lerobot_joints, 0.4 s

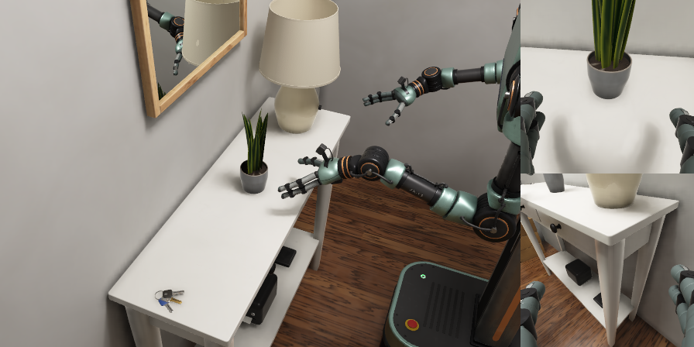R joints -19 42 89 121 -43 -8, 461 -323 -1, 65 66 -38, 72 -70 2, 126, tips 0 -75 146, 12 74 147, -12 74 147. L joints -7 3 114 0 -44 93, 579 251 83, 88 2 -47, 2 -100 0, 126, tips 0 75 145, 12 -74 147, -12 -74 147. Torso joints 705. Camera 246 1297 984, 30 -71 -63, -92 -40 2
{"right_j1.pos": -19.1, "right_j2.pos": 41.7, "right_j3.pos": 88.5, "right_j4.pos": 120.6, "right_j5.pos": -43.2, "right_j6.pos": -7.6, "right_grip.pos": 100, "right_thumb_x.pos": 0.0, "right_thumb_y.pos": -74.9, "right_thumb_z.pos": 145.6, "right_index_x.pos": 11.5, "right_index_y.pos": 73.6, "right_index_z.pos": 146.7, "right_middle_x.pos": -11.5, "right_middle_y.pos": 73.6, "right_middle_z.pos": 146.7, "left_j1.pos": -7.1, "left_j2.pos": 2.5, "left_j3.pos": 113.5, "left_j4.pos": -0.1, "left_j5.pos": -44.3, "left_j6.pos": 93.0, "left_grip.pos": 100, "left_thumb_x.pos": 0.0, "left_thumb_y.pos": 75.0, "left_thumb_z.pos": 145.0, "left_index_x.pos": 11.5, "left_index_y.pos": -74.3, "left_index_z.pos": 146.7, "left_middle_x.pos": -11.5, "left_middle_y.pos": -74.4, "left_middle_z.pos": 146.9, "t1.pos": 704.9}

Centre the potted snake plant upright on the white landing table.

{"done": true}
